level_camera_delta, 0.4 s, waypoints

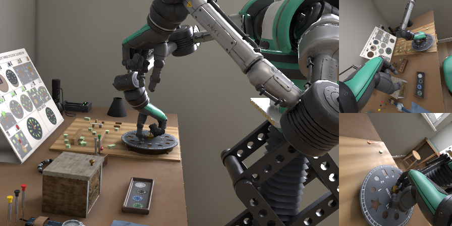R -26 392 1126, 0 100 -1, 83 0 56, 13, tips 17 27 107, 17 67 108, 7 43 74, -10 40 66, -21 39 59. L -35 144 779, 0 100 0, 59 0 -81, 13, tips 15 -27 125, 15 -67 126, 7 -44 74, -10 -40 66, -22 -39 60. Base. Camera 1206, 2 26 97, 100 -10 0

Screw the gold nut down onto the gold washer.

R500501502500512500496t501503498i501495498m500500500r500500500l500500500 L500500500500500500499t500501500i500500500m500500500r500501500l501500500
